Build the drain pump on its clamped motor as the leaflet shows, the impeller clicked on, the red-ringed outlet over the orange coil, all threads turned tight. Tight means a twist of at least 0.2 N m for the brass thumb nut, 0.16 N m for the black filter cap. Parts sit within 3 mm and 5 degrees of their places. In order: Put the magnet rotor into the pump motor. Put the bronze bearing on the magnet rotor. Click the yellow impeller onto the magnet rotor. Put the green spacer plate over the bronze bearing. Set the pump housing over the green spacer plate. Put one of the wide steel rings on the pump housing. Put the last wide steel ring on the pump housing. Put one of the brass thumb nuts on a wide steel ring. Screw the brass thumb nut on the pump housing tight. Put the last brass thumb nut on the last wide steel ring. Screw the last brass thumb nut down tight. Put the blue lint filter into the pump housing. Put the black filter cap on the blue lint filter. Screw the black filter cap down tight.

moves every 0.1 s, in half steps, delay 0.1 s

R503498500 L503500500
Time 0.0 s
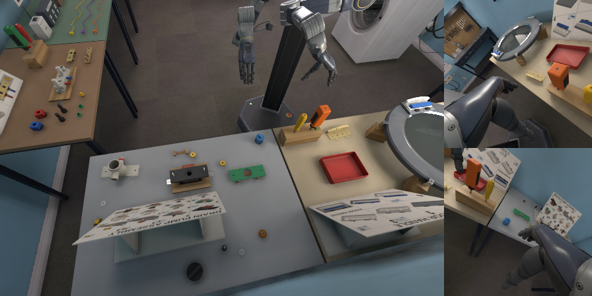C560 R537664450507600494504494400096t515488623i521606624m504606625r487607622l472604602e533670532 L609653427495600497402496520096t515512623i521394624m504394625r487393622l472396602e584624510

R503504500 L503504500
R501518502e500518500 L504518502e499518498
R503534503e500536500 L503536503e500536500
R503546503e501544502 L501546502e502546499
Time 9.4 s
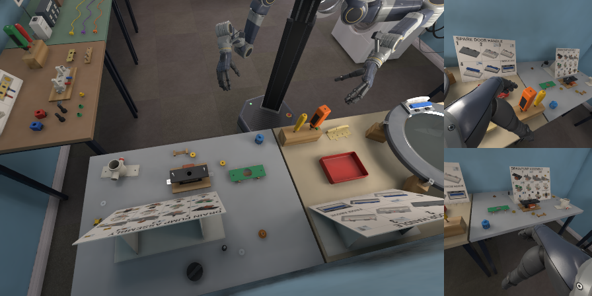C560 R518678452548582470450498413096t515488623i521606624m504606625r487607622l472604602e538688537 L631649411427568494492500600096t515512623i521394624m504394625r487393622l472396602e728608488

R462510510484530474500
R472508507488522482500
R484504505492514491500
R493500503496508495500
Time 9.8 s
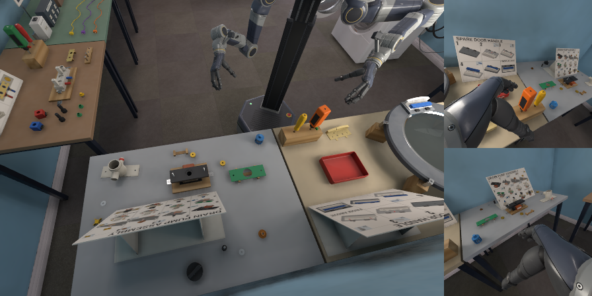C560 R511679453554569452433500426096t515488623i521606624m504606625r487607622l472604602e545690540 L631649411427568494492500600096t515512623i521394624m504394625r487393622l472396602e728608488

hold
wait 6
Lm500501500
Li498500500m500515500r500508501l500501501
Li496500500m500547485r500538496l502520507
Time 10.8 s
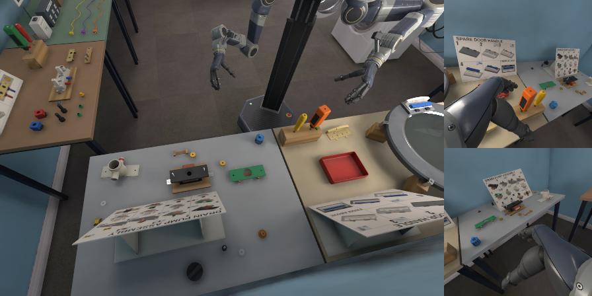C560 R510679453553568450432500427096t515488623i521606624m504606625r487607622l472604602e547690541 L631649411427568494492500600096t515512623i521394624m504395625r487393622l472396602e728608488

Li495500500m501555465r502563471l505552498
Lm502542453r502554450l507563471
Li498500500m502518464r502527451l505542452
Lr501505473l502513461
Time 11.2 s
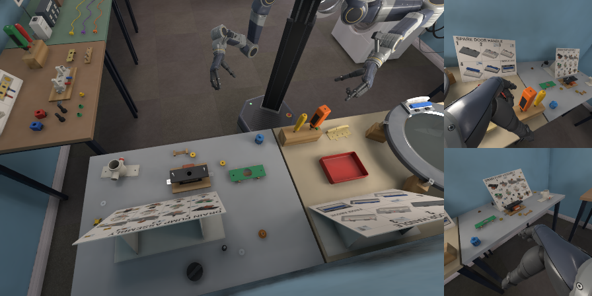C560 R510679453553568450432500427096t515488623i521606624m504606625r487607622l472604602e547690541 L631649411427568494492500600074t515512623i516395624m505451592r489455595l477448600e728608488

Ll500499482
Lr500499497l500499496
Lr500500498l501500498 B501499501
Lr500500499 B503496502
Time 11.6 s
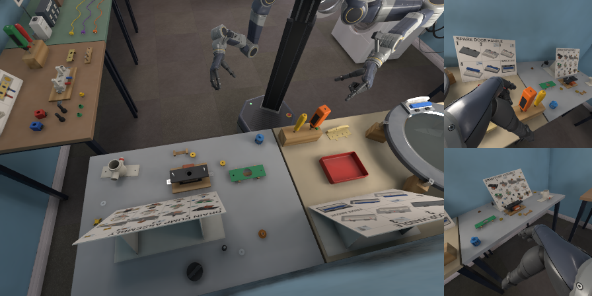C560 R510679453553568450432500427096t515488623i521606624m504606625r487607622l472604602e547690541 L631649411427568494492500600072t515512623i515394624m506457575r490460567l478461561e728608488

R500500503 B506491504
B510486507
B514481510
B518477512
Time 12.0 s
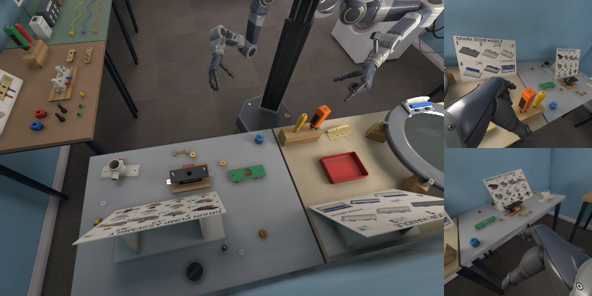C560 R507679450554568451433500426096t515488623i521606624m504606625r487607622l472604602e540690538 L629649410427568493491500600072t515512623i515394624m506457575r490460566l479461560e723608489

B521473514
B523469516
B526465518
B529461520
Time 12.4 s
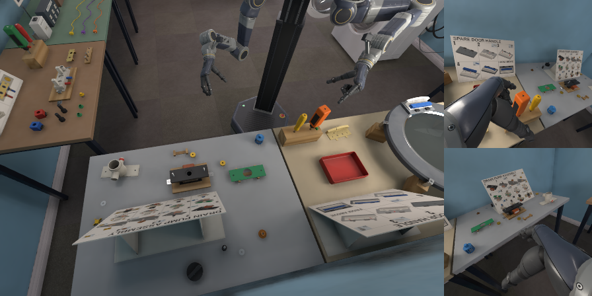C560 R497679442556568453436500423096t515488623i521606624m504606625r487607622l472604602e529690532 L621649406427568491487500599072t515512623i515394624m506457575r490460566l479461560e713608489

B532458521
B535455523
B537452525
B539450526
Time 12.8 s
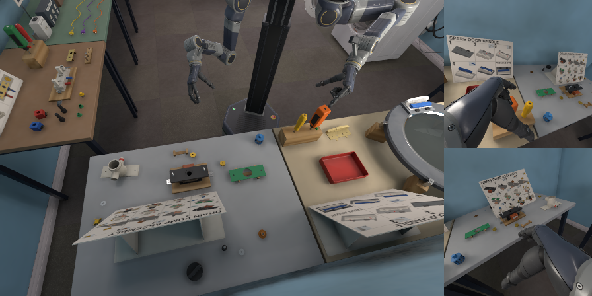C560 R482679428559568457441500419096t515488623i521606624m504606625r487607622l472604602e508690520 L608649400428568486481500598072t515512623i515394624m506457575r490460566l479461560e695608489

B541448527
B542446528
B543444529
B544443530
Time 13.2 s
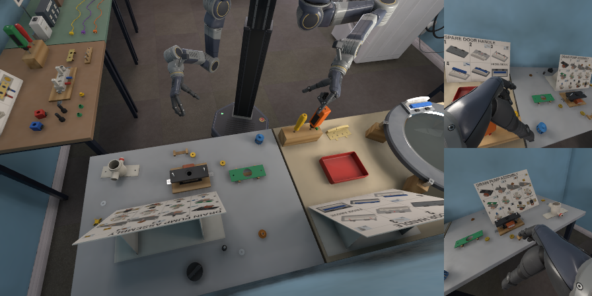C560 R465679409562568462448500415096t515488623i521606624m504606625r487607622l472604602e483690502 L592649391430568480472500596072t515512623i515394624m506457575r490460566l479461560e671608487

B544442530
B544442530
B545443530
B545443530
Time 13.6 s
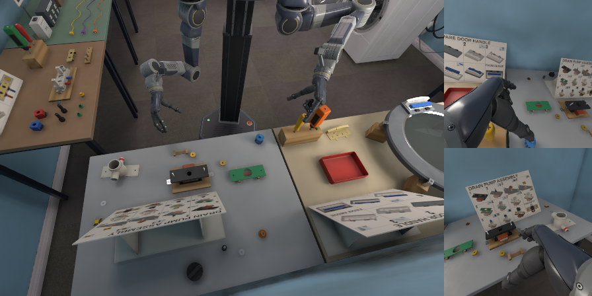C560 R447679386566568468456500410096t515488623i521606624m504606625r487607622l472604602e457690481 L575649380432568474464500593072t515512623i515394624m506457575r490460566l479461560e646608483

B544443529
B543445529
B542447528
B540448527
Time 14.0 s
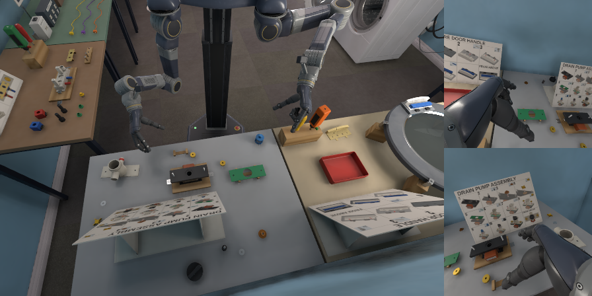C560 R432679361568568474464500407096t515488623i521606624m504606625r487607622l472604602e433690457 L560649368435568468456500590072t515512623i515394624m506457575r490460566l479461560e621608476

B538450526
B536453525
B534455523
B532458521
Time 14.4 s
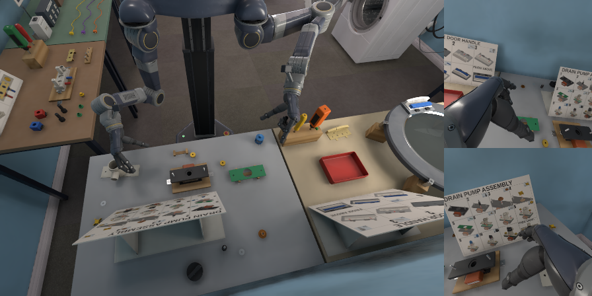C560 R421679339570568479472500404096t515488623i521606624m504606625r487607622l472604602e414690434 L548649356437568462448500586072t515512623i515394624m506457575r490460566l479461560e600608469

B529462519
B526466518
B522470516
B519474513
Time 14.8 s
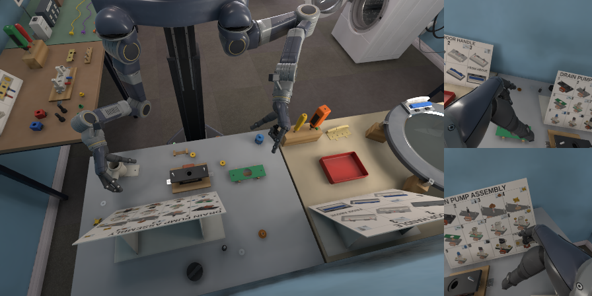C560 R413679321571568484478500403096t515488623i521606624m504606625r487607622l472604602e401690416 L539649345440568459443500582072t515512623i515394624m506457575r490460566l479461560e584608462

B516478511
B513483509
B510487507
B506492504
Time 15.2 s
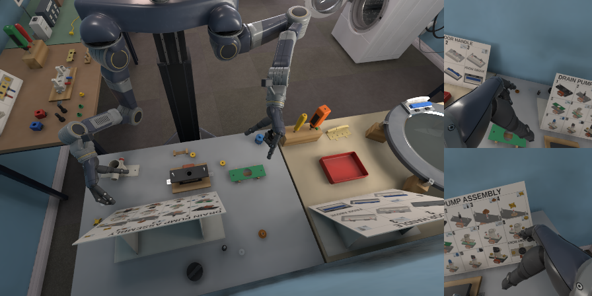C560 R409679310572568486481500402096t515488623i521606624m504606625r487607622l472604602e393690404 L534649339442568456440500580072t515512623i515394624m506457575r490460566l479461560e574608457

hold
hold
hold
hold
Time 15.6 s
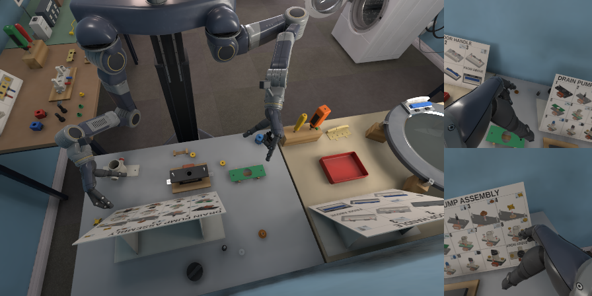C560 R409679309572568487482500402096t515488623i521606624m504606625r487607622l472604602e392690403 L534649339442568456440500580072t515512623i515394624m506457575r490460566l479461560e573608457

hold
hold
hold
hold
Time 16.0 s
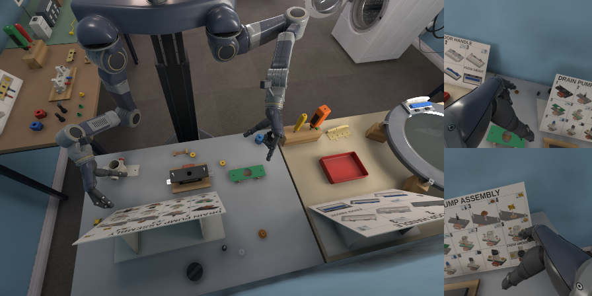C560 R409679309572568487482500402096t515488623i521606624m504606625r487607622l472604602e392690403 L534649338442568456440500580072t515512623i515394624m506457575r490460566l479461560e574608456

L495504491500500497500t500497501i500503501
L493512475503502495500t500489502i500511502
L487526449510504490500t500489501i500511501
L482540427512506486500t500487500i500513500
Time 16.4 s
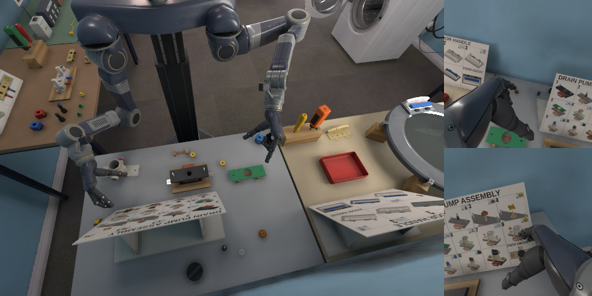C560 R409679309572568487482500402096t515488623i521606624m504606625r487607622l472604602e392690403 L533651335443571458441500581061t515506625i515402626m506457575r490460566l479461560e576609447

L477550408510506484500t500490500i500511500e513510369
L475558399509506485500t500489500i500512500e501518364
L475562399506508488500t500487500i500513500e488530371
L477566401502508493500t500489500i500512500e481540387
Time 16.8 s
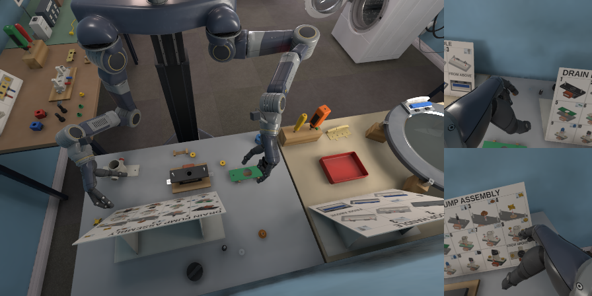C560 R409679309572568487482500402096t515488623i521606624m504606625r487607622l472604602e392690403 L529662317448579466445499583043t515494625i515415626m506457575r490460566l479461560e578611425

L480570401497506500500t500490500i500511500e473546399
L480572401495506504500t500491500i500505500e465550405
L479574404495506509500t500500499i500503499e459558417
L482574407491506515500t501487497i502516496m500500498r500499498l500500498e453566425
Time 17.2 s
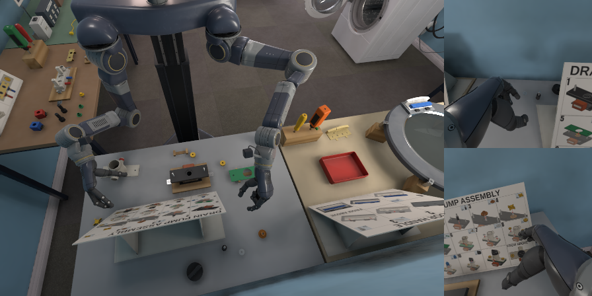C560 R409679309572568487482500402096t515488623i521606624m504606625r487607622l472604602e392690403 L524677295447579470450500587023t515480625i516428625m506457575r490460566l479461560e572620403

L485568417488506517500t500498500i500502500m500499500r500499500l500499500e449586443
L487562426488504517500t501485497i501512497m500500498r500500498l500500499e440612461
L488556438490502516500t499503501i498492502m500500501r500500501l500500501
L487550449490502513500
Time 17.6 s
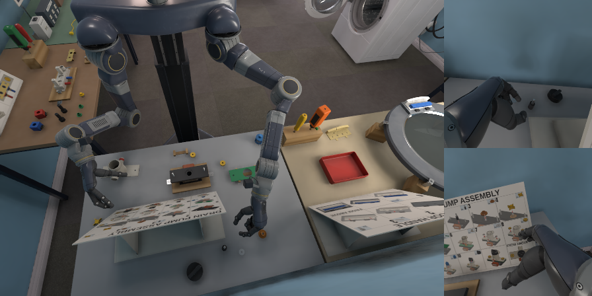C560 R409679309572568487482500402096t515488623i521606624m504606625r487607622l472604602e392690403 L519692276436570469455499589012t516473623i516436624m506456574r490460565l479461559e560639390

L488538466492500509500
L493522485
L497508497
L500500500
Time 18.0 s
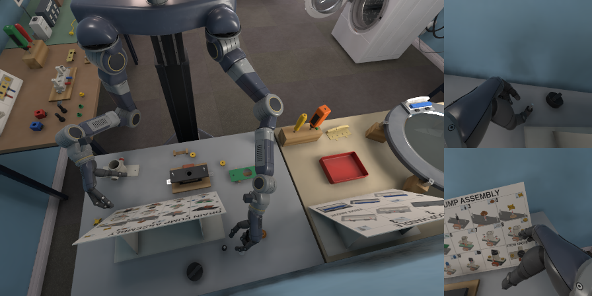C560 R409679309572568487482500402096t515488623i521606624m504606625r487607622l472604602e392690403 L516701268431564467456500590018t515476624i515430625m506457574r490460566l479461560e549652385

L500500500
hold
hold
hold
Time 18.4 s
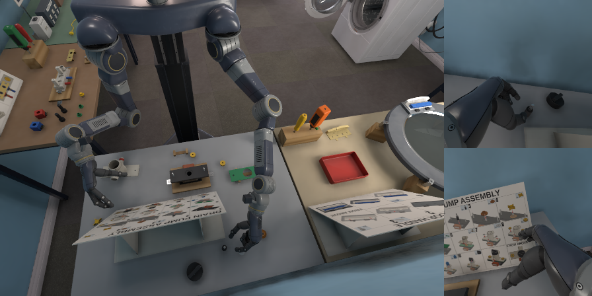C560 R409679309572568487482500402096t515488623i521606624m504606625r487607622l472604602e392690403 L516701267431564466456500590018t515476624i515430625m506457574r490460566l479461560e548653385

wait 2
L500496503
L501496504
hold
L500498503
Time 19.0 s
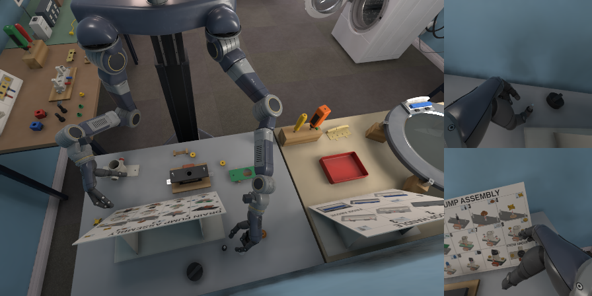C560 R409679309572568487482500402096t515488623i521606624m504606625r487607622l472604602e392690403 L516701267432564466456500590018t515476624i515430625m506457574r490460566l479461560e548653385

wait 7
L493504501
L486512498
L478520495
L474524490
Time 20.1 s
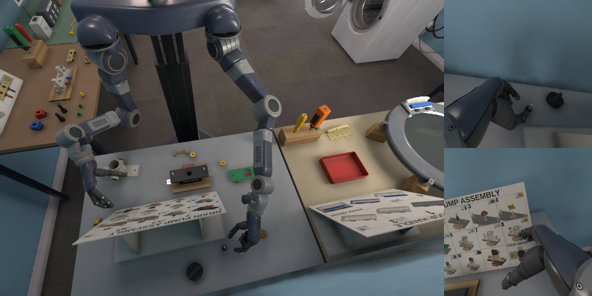C560 R409679309572568487482500402096t515488623i521606624m504606625r487607622l472604602e392690403 L515703267431564466456500590018t515476624i515430625m506457574r490460566l479461560e547654384

L471524490
L474522490
L482514494500500500500
L490506498
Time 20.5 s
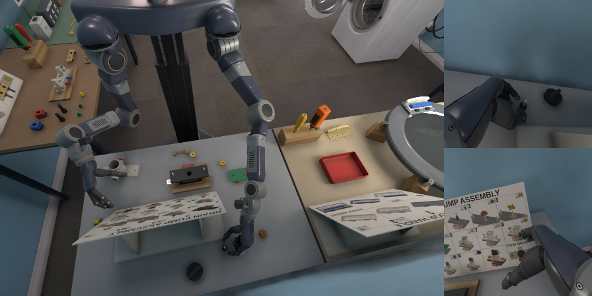C560 R409679309572568487482500402096t515488623i521606624m504606625r487607622l472604602e392690403 L509709264431564466456500590018t515476624i515430625m506457574r490460566l479461560e539657380

hold
hold
Lt500496500i500505500
Lt500495500
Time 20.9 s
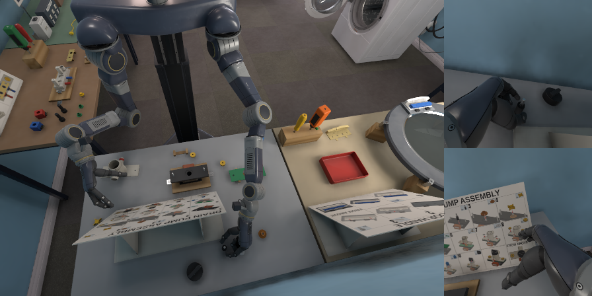C560 R409679309572568487482500402096t515488623i521606624m504606625r487607622l472604602e392690403 L508709264431564466456500590018t515476624i515430625m506457574r490460566l479461560e538657380

Li500506500
Lt500496500i500506500
Lt500496500i500506500
Li501506500
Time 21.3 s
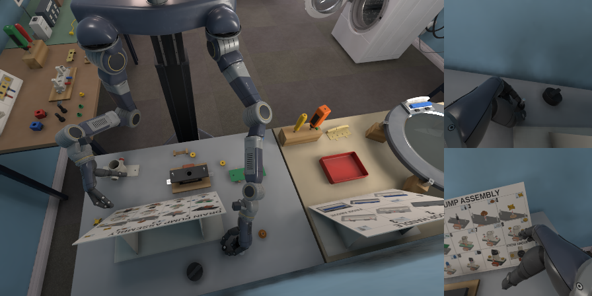C560 R409679309572568487482500402096t515488623i521606624m504606625r487607622l472604602e392690403 L508709264431564466456500590009t515471624i515437626m506457574r490460566l479461560e538657380

Lt500501500i500502499
Lt501497499i501505498m500500499r500500499l500500499
Lt501491498i501509497m500500497r500500497l501500497
Li501508498
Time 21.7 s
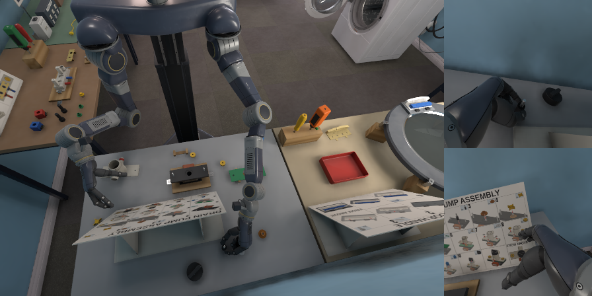C560 R409679309572568487482500402096t515488623i521606624m504606625r487607622l472604602e392690403 L508709264431564466456500590007t515471624i516440625m506456573r490460565l479461559e538657380

Lt501491498m500500497r500500497
Lm500500497r500500497l501500497
Lm500500497
Lm500500497r500500497
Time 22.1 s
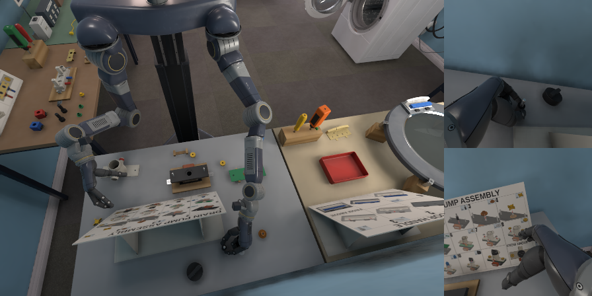C560 R409679309572568487482500402096t515488623i521606624m504606625r487607622l472604602e392690403 L508709264431564466456500590006t515470624i516440625m507456569r490460561l479461555e538657380

Lm500500497r500500497l500500498
hold
L499492506m500500497r500499497l500499498
L501482507
L504468517m500500497l500499499
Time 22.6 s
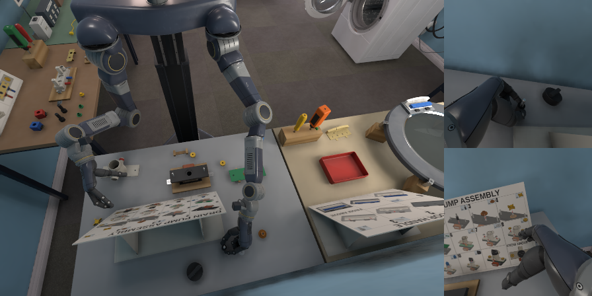C560 R409679309572568487482500402096t515488623i521606624m504606625r487607622l472604602e392690403 L508708264431564466456500590007t515470624i516440625m507456566r490460558l479460552e540656381

L507456531e555466520
L512448550m500499498r499499499l500499499e573450531
L514442566e581438540
L513442574e578428545
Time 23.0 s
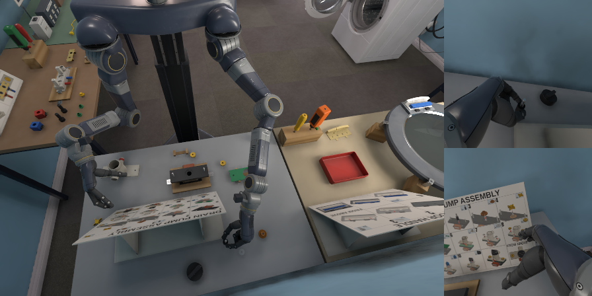C560 R409679309572568487482500402096t515488623i521606624m504606625r487607622l472604602e392690403 L510701270432564466455500590007t515470624i516440625m507456563r490459557l479459552e551649385

L511442578r500498499l500499500
L511442581
L511440581
L511440578
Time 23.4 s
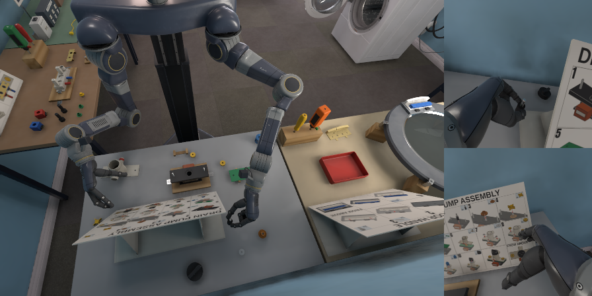C560 R409679309572568487482500402096t515488623i521606624m504606625r487607622l472604602e392690403 L513689286432564466455500589007t515470624i516440625m507455563r490457556l478458551e566635397

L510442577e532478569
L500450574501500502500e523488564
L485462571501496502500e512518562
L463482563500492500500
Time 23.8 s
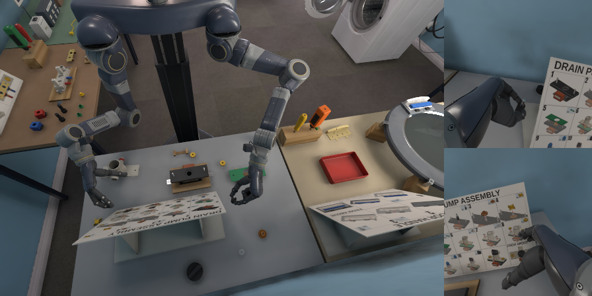C560 R409679309572568487482500402096t515488623i521606624m504606625r487607622l472604602e392690403 L516677303432564466455500589007t515470624i516440625m507455563r490457556l478458551e573633413

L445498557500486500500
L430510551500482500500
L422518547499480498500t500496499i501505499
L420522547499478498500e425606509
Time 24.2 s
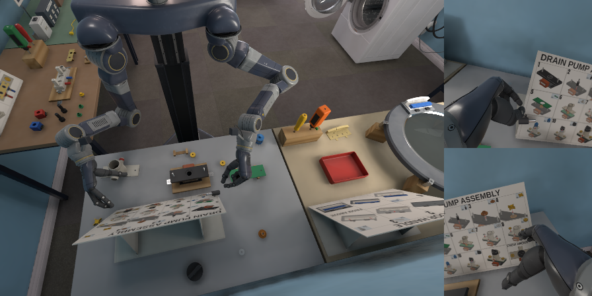C560 R409679309572568487482500402096t515488623i521606624m504606625r487607622l472604602e392690403 L505676315435564459446499584000t516463623i517447624m507455563r490457556l478458551e568652423

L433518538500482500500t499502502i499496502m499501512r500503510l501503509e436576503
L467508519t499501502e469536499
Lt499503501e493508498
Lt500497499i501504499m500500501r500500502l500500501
